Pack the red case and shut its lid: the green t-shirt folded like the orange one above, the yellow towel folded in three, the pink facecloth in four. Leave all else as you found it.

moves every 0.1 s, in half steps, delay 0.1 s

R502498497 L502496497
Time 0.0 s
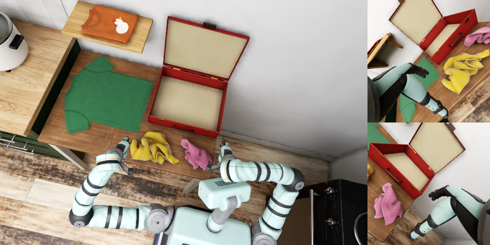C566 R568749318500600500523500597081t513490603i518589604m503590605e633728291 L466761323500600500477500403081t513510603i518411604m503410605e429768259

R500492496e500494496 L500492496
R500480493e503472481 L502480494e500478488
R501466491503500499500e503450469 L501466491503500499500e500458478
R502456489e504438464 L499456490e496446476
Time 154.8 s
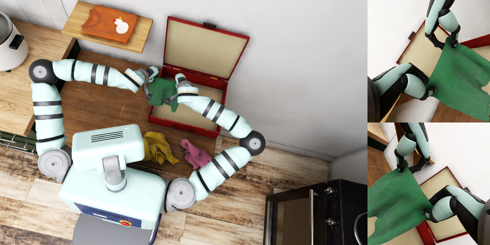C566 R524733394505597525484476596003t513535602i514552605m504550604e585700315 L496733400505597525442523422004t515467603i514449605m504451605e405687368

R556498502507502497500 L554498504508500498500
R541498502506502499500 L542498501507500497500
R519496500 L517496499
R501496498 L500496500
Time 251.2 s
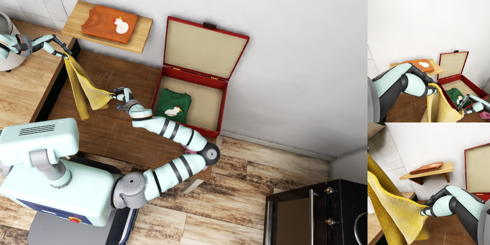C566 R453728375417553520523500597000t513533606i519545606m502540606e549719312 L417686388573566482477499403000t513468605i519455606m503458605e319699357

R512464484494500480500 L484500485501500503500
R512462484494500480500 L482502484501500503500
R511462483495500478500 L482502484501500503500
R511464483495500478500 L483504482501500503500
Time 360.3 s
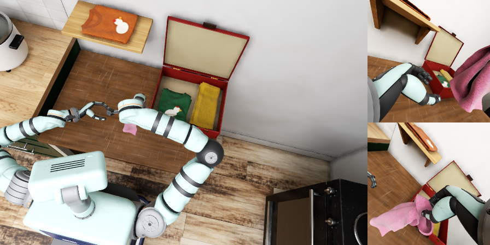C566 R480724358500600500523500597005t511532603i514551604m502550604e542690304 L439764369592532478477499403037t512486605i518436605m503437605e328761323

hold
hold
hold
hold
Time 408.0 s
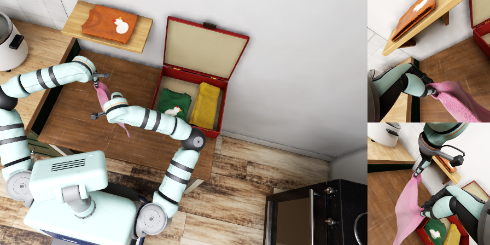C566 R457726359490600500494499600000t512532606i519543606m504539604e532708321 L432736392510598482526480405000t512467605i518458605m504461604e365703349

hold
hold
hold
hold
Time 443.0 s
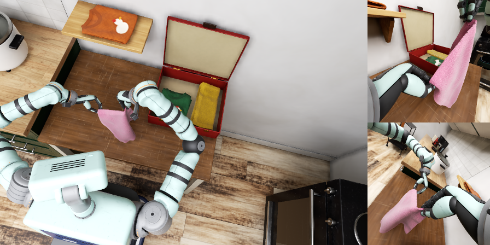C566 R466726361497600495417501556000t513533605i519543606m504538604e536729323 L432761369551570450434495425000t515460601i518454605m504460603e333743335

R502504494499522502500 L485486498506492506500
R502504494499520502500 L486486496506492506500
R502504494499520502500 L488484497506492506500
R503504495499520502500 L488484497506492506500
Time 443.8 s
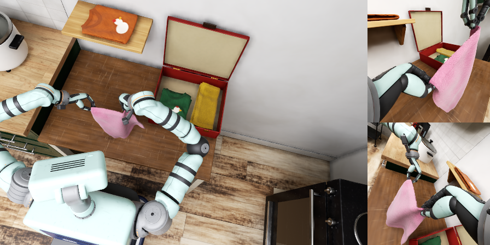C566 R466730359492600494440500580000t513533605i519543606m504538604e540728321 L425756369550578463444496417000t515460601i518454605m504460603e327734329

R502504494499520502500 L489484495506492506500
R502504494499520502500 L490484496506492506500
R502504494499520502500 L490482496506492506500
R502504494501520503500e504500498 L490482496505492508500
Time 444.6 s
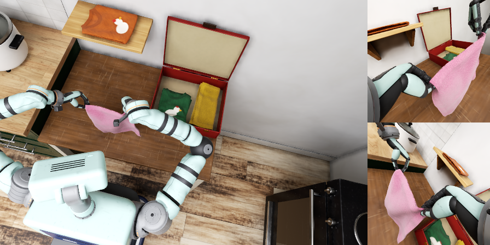C566 R467733358488599496468500595000t513533605i519543606m504538604e543724319 L420750369546585475456498410000t515460601i518454605m504460603e325725325

R502504494500522504500 L493482496505492508500
R502504494498522503500 L496482495506492506500
R502504494499520502500 L496482495505492508500
R502504494501520503500 L496482495503492507500
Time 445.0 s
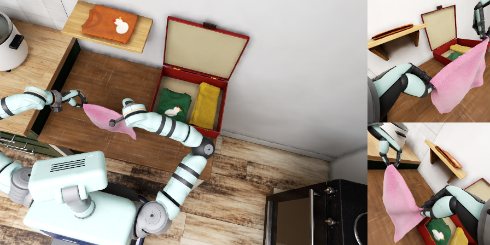C566 R466735358485599497484500599000t513533605i519543606m504538604e543721318 L419747369544588481461499408000t515460601i518453605m504460603e325722323

R502504494501520503500e497494501 L496480495503492507500
R502504494501520503500 L496480495503490507500
R502504494501522503500 L496482495505490508500
R502504494499522502500 L496480495505492508500
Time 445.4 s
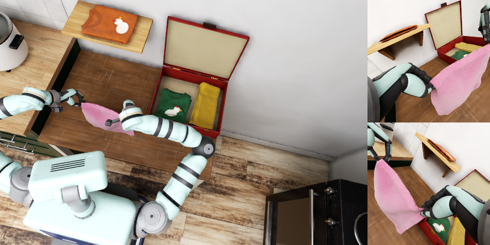C566 R466736357483598501502500600000t513533605i519543606m504538604e543717317 L418743369539591486469499405000t515460601i518453605m504460603e325719324

R502504494499520502500 L499480494503492507500
R502504494502520501500 L499480494503492507500
R503504495502520501500 L499480494505492508500
R503504495501520503500 L499482494505492508500
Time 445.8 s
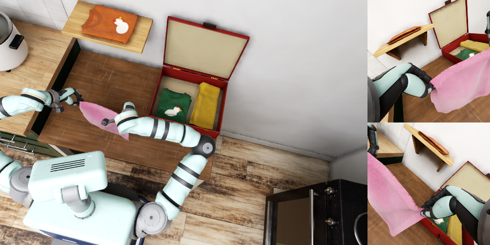C566 R466738356482598504518500598000t513533605i519543606m504538604e542713317 L417740368535593491475500403000t515460601i518453605m504460603e327717325

L500488496
R500498496500504500500 L502492497
hold
hold
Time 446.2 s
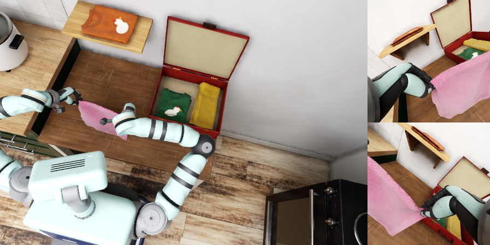C566 R467739356482598505523500597000t513533605i519543606m504538604e541711316 L417738368534594493476501403000t515460601i518453605m504460603e327717325

hold
R502496497
hold
hold
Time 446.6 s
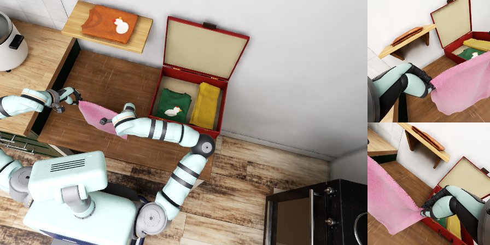C566 R467739356482598505523500597000t513533605i519543606m504538604e541711316 L417738368534594493476501403000t515460601i518453605m504460603e327717325

hold
hold
hold
hold
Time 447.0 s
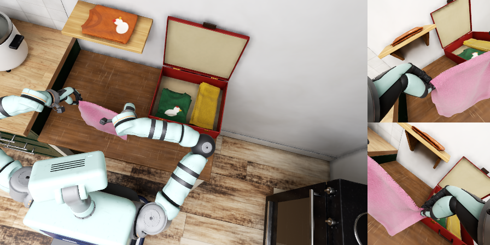C566 R467739356482598505523500597000t513533605i519543606m504538604e541711316 L417738368534594493476501403000t515460601i518453605m504460603e327717325

hold
hold
hold
hold
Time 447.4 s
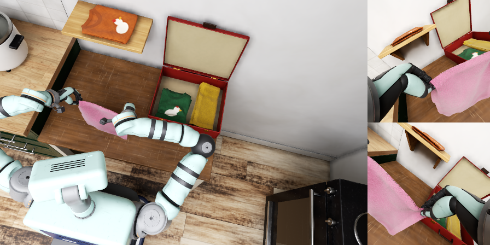C566 R467739356482598505523500597000t513533605i519543606m504538604e541711316 L417738368534594493476501403000t515460601i518453605m504460603e327717325

hold
hold
hold
hold
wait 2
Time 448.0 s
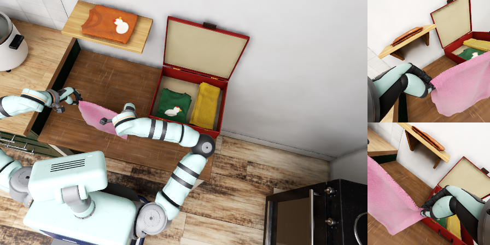C566 R467739356482598505523500597000t513533605i519543606m504538604e541711316 L417738368534594493476501403000t515460601i518453605m504460603e327717325

hold
R499512487 L499514487
R497528479501500503500e504524505 L497530479499500502500
R497532482 L498532480
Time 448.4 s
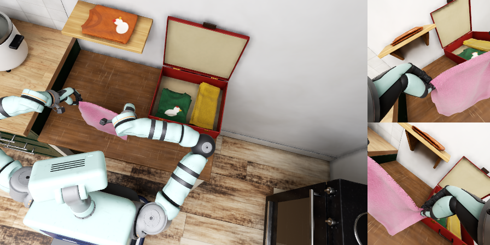C566 R466740355482598504523500597000t513533605i519543606m504538604e541711316 L416740367534594493476501403000t515460601i518453605m504460603e327717325

R499530487 L499530487
R501530491 L498530492
R502528494 L500528496
R503524499 L502524501499498502500
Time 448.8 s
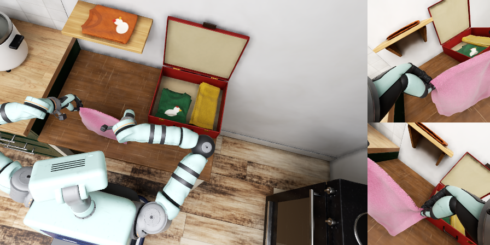C566 R466747353480598505523500597000t513533605i519543606m504538604e542716317 L416748365533594492476500403000t515460601i518453605m504460603e325718322

R503522507 L503522507
R505522518 L506522516
R509520527 L507520526
R511518528 L508518529
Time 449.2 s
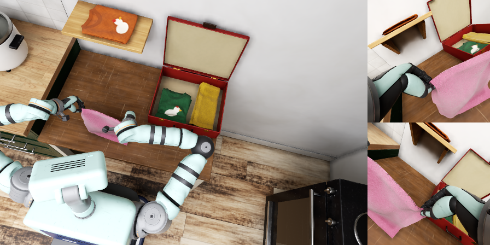C566 R466754356481598505523500597000t513533605i519543606m504538604e543722318 L416754368533594492477499403000t515460601i518453605m504460603e326722326

R509516527e500540504 L509516527
R507514526e500538504 L507514526
R507514526 L507512526
R507514526 L507514526
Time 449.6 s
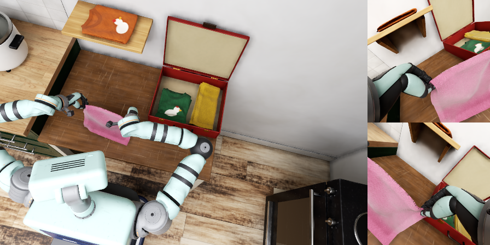C566 R468758362480598504523500597000t513533605i519543606m504538604e543728319 L418758374533594492477499403000t515460601i518453605m504460603e328725329

R509514527 L509514527
R509516527 L509516527
R508516524 L507516526
R507518523 L507516523
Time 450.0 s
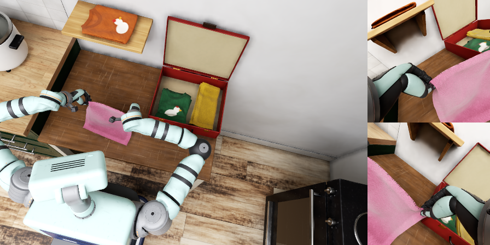C566 R469762368481598504523500597000t513533605i519543606m504538604e542733319 L419762380533594491477499403000t515460601i518453605m504460603e331729333

R507518523 L508518521
R507518523 L507518523
R508520521 L507520523
R506522520 L506520520
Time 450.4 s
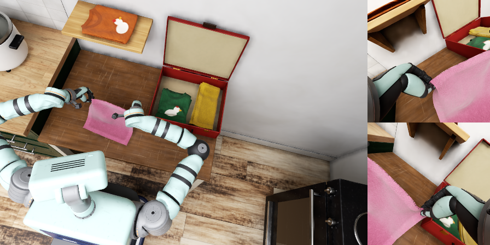C566 R471766374481598504523500597000t513533605i519543606m504538604e542737320 L421767386533594491477499403000t515460601i518453605m504460603e333734336

R506522520 L507522519
R507522519 L507522519
R507524519 L507522519
R505524518 L505524518
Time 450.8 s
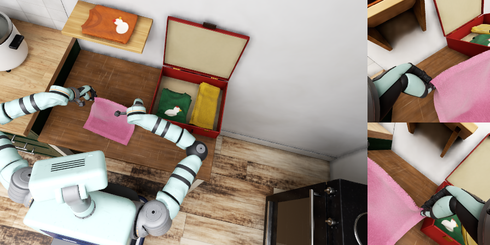C566 R472772379481598504523500597000t513533605i519543606m504538604e541742320 L422772391533594491477499403000t515460601i518453605m504460603e336738338

R505522515 L505524515
R505514508 L504512509
hold
hold
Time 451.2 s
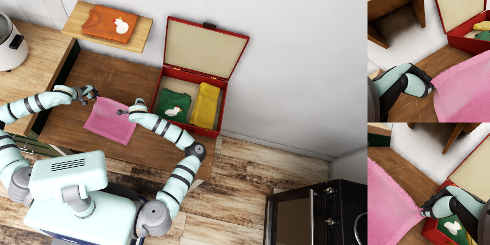C566 R473777383480598504523500597000t513533605i519543606m504538604e540746320 L423778395533594491477499403000t515460601i518453605m504460603e337742339

L500496496
hold
hold
R497504486503502499500 L498508492504502498500
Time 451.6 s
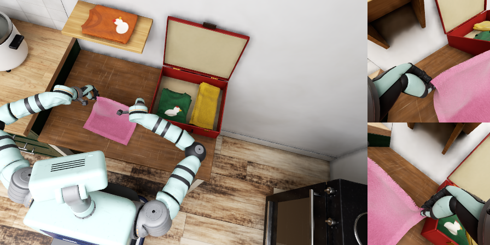C566 R473777383480598505523500597000t513533605i519543606m504538604e540746320 L423777395533594492477500403000t515460601i518453605m504460603e337742339

R493510474507502500500 L497518486507502497500
R490514470508502498500 L495520482508502498500
R492514471508504498500 L495518482508504498500
R491512473508504498500 L494518484508504498500
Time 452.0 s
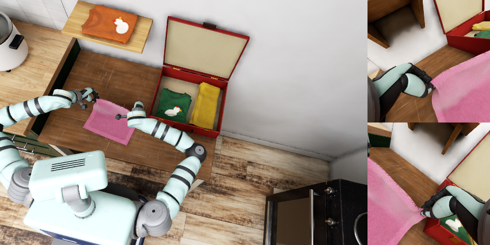C566 R471780379482598510525495597000t513533605i519543606m504538604e541748319 L422782392534594496475505403000t515460601i518453605m504460603e334744336

R489512472507502497500 L495516482508502498500
R490512470507502497500 L495514482508502498500
R490510470507502497500 L493512481508502498500
R490510470507502497500 L492510479508502498500
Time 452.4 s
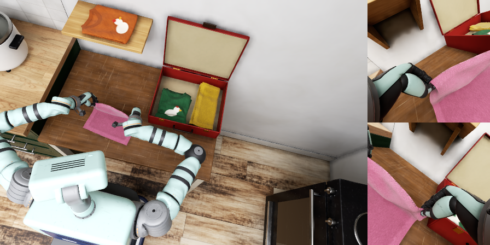C566 R469783373484597516527489596000t513533605i519543606m504538604e540751318 L420786389536593501473511404000t515460601i518453605m504460603e331746332

R490510470508504498500 L492510479507502500500
R489510469508504498500 L494510480507502500500
R489510469506502499500 L494510480507504500500
R491512473507502497500 L494512480508504498500
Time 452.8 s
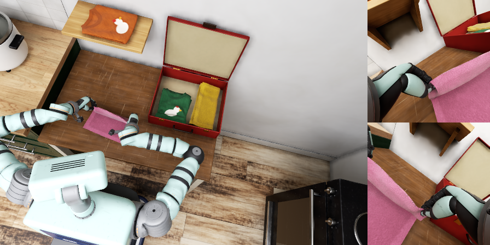C566 R467786367486597522529483594000t513533605i519543606m504538604e539754318 L418789385536593506472517406000t515460601i518453605m504460603e328748328

R491512473508502498500 L493512481508502498500
R489514472508502498500 L491512480507502500500
R491516473507504497500 L491512480507502500500
R491516473507504497500 L494512480508502498500
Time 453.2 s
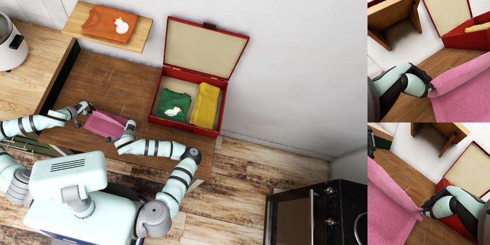C566 R465789362487595527529478593000t513533605i519543606m504538604e537758318 L417792382537592510470522407000t515460601i518453605m504460603e326749325

R491516473508502498500 L493514481508502498500
R493518474508502498500 L494514480508502498500
R492518476507504497500 L494514480510502499500t502479488
R493520477508504495500e484540488 L493516481510502499500
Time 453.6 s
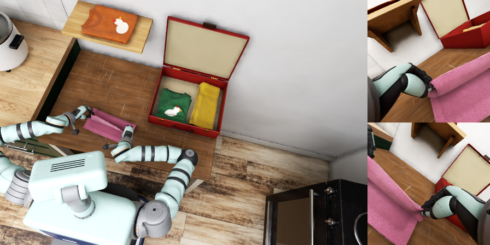C566 R463793357490594533531472591000t513533605i519543606m504538604e534764317 L415795378539591515469528409000t515460601i518454605m504460603e323752320

R493520477509502496500e486552477 L493516481508502498500
R492520479508502498500e485556471 L495516482508502498500m500505497
R494522480508502498500e486554470 L496516481508502498500
R494524480509502496500e486550470 L495518482508502498500
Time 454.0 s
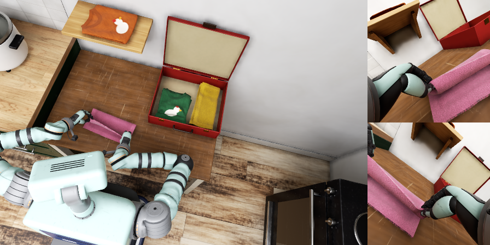C566 R460799352493592539532465588000t513533605i519543606m504538604e530778311 L413800374540589521468535412000t515460602i518453605m504460603e321758314

R496522481507502497500e488542474 L495518485507502500500
R497512486e494522484 L498510489
R500502496503500499500
R501498498
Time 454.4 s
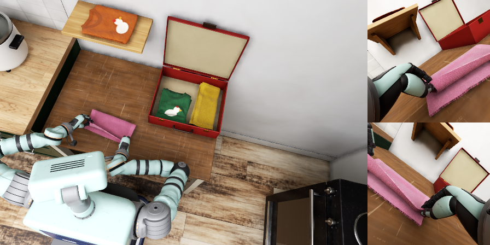C566 R460803349495591542533462586000t512533605i519543606m504538604e528784307 L412803372541588524467539414000t515460602i518453605m503460603e320760311

hold
L501496498501500498500
hold
hold
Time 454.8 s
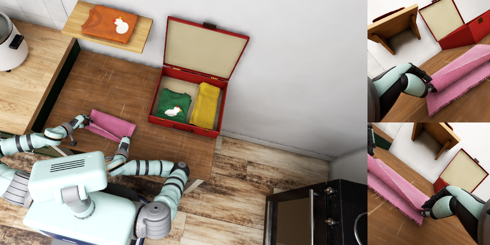C566 R460803350495590543532461586000t512533605i519543606m504538604e528783307 L412803372541588524467539414000t515460602i518453605m503460603e320760310

R500496500
hold
R501498498
hold
hold
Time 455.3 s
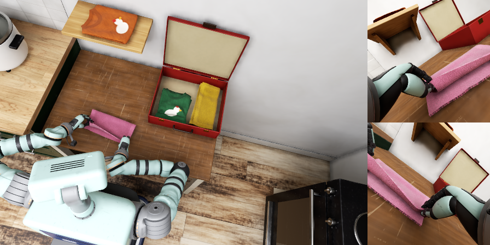C566 R459803350495590543532461586000t512533605i519543606m504538604e528783307 L412803372542588524467539414000t515460602i518453605m503460603e320761310

Rt504531484i496479489m501493496 Lt501481490i499517492m501504498
R502496497t502521491i498487494m500498498e498510492 L501494498t500492496i499510496m501499500
Rt501502498i499504500m500508501e497516486 Lt499508502i500498500m500491502
R500496496t501502499i500501499m500505501 L500494496501500503500t499510503
Rt502496499i502506499m501510501 Lt498517503i501492500m500486502
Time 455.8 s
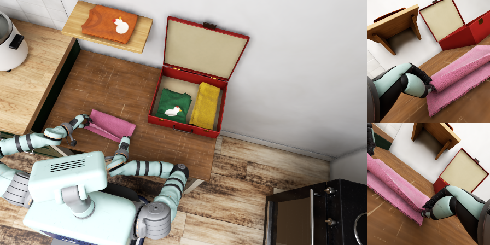C566 R459803350495590543532461586000t511532605i517546606m503544605e528786305 L412803372541588524467539414000t514465603i517451605m504453604e320760310

R502496497t502499499i501502499m501505500 Lt498512502i501497500m500493501
R502496497500502500500t501493499i501508499m502511500 L501494498t499510500i500493500m500492500
R502494497t500497500i500503500m501503500 Lt500502500i500498500m500499500
Rt500492500i500507500m500506500 Lt501505500i500493500m500495500
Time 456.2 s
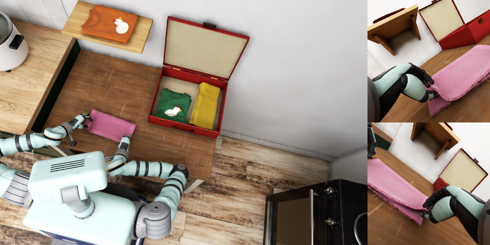C566 R460803349495590543533461586009t513529604i518550605m504551605e527786305 L412803372541588524467539414019t512477605i518446605m504445605e320760310

Rt500493501i499507501m499506500 L499494497t501506500i500493500m500494500
hold
hold
Ri500501500m500501500
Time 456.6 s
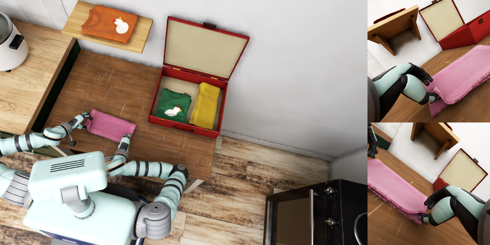C566 R460802349495590543533461586023t513522605i517558605m503558605e527786305 L412802372541588524467539414030t513482605i518439605m503439605e320759310

hold
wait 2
R507488485496498500500 L481496488498498503500
R512480477493496500500 L461492480496498507500
R511476483493492500500 L462488481496498507500
